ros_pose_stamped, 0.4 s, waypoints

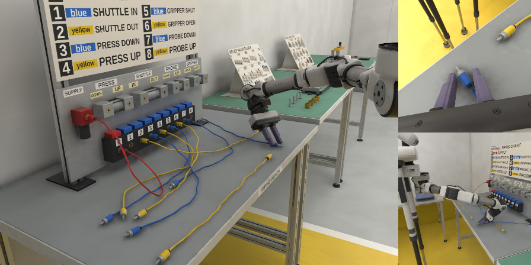R 630 -286 19, -62 35 -70, 49 87 0, 28. Base. Camera 231 880 488, 50 -80 -33, -85 -53 -3
pose: {position: {x: 0.6300, y: -0.2860, z: 0.0191}, orientation: {x: -0.233, y: -0.893, z: -0.098, w: 0.372}}
gripper: {position: 0.0275}
base: {forward: 0.0000, left: 0.0000, turn_left: 0.000}

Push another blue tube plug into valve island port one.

pose: {position: {x: 0.6300, y: -0.2861, z: 0.0170}, orientation: {x: -0.233, y: -0.893, z: -0.098, w: 0.372}}
gripper: {position: 0.0000}
